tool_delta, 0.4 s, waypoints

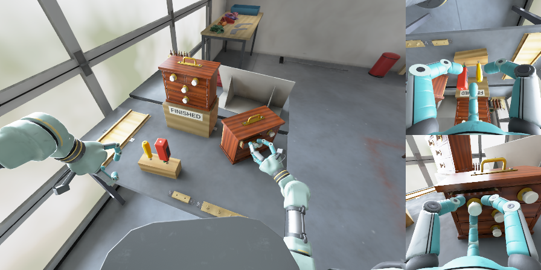R 232 568 464, -42 0 91, 73 59 34, 36, tips 0 -26 146, 22 13 147, -22 13 147. L -291 460 282, 12 95 29, -99 15 -8, 43, tips 0 30 133, 25 -15 132, -25 -15 133. Base. Head -4 47. Camera 1509, 0 73 68, 100 0 0

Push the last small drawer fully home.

R499500526500500500499t500500500i500500500m500500500 L500500500500500500499t500500500i500500500m500500500 B500500500 E500500
